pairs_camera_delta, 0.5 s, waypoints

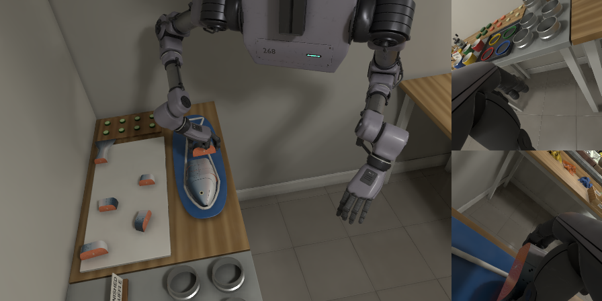R -86 -9 1384, 8 73 68, 98 -18 7, 79, tips 15 1 125, 25 93 126, 5 96 126, -12 42 56, -28 39 51. L 382 158 1079, 8 73 68, 73 -51 46, 96, tips 15 12 123, 26 -105 124, 5 -106 125, -16 -106 122, -40 -102 103. Base. Camera 1027, -8 -73 -68

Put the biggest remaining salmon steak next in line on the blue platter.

R: position x=+0 y=+0 z=+0 rotation rx=+0.0 ry=+0.1 rz=+0.0 grip=-15 thumb thumb_x=+1 thumb_y=+17 thumb_z=+0 index index_x=-1 index_y=-9 index_z=+1 middle middle_x=+0 middle_y=-7 middle_z=+0 ring ring_x=+0 ring_y=-1 ring_z=+0 little little_x=+0 little_y=+0 little_z=+1 | L: position x=+0 y=+0 z=+0 | base forward=+3 left=-32 turn_left=+0.2
